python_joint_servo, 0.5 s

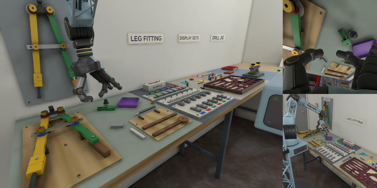R joints -58 58 -52 90 47 65 65, 701 294 85, -11 -5 -99, 28 -96 2, 36, tips 0 -31 158, 30 125 157, 0 29 160, -30 124 157. Torso joints 491. Camera 134 533 297, 71 -62 -33, -67 -74 -4
arm.servo_j([-1.004, 1.007, -0.916, 1.575, 0.820, 1.126, 1.142])
arm.gripper.move(0.036)
arm.move_thumb(0.000, -0.031, 0.158)
arm.move_index(0.030, 0.125, 0.157)
arm.move_middle(0.000, 0.029, 0.160)
arm.move_ring(-0.030, 0.124, 0.157)
torso.move(0.491)

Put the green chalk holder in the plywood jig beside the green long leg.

arm.servo_j([-0.967, 0.926, -0.810, 1.630, 0.684, 0.973, 0.475])
arm.gripper.move(0.039)
arm.move_thumb(0.000, -0.033, 0.158)
arm.move_middle(0.000, 0.030, 0.160)
arm.move_ring(-0.030, 0.125, 0.157)
